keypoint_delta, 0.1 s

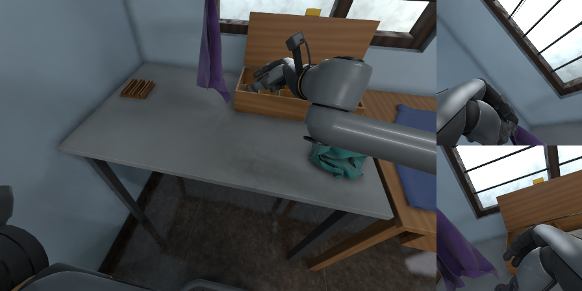R 97 263 448, -71 58 41, 49 -1 87, 37, tips 17 20 123, 26 73 125, 6 73 125, -13 40 67. L -7 60 528, -22 86 47, 34 52 -78, 0, tips 16 -46 121, 24 -54 124, 6 -48 121, -14 -43 57. Base. Head 12 49. Camera 505, 0 75 66, 100 0 0

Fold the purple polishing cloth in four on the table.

R487503496500491515500492504t500501500i500500500m500501500r500501500 L500500502496498501495498500t504481491i499513494m500505497r500500500 B500500500 E500499
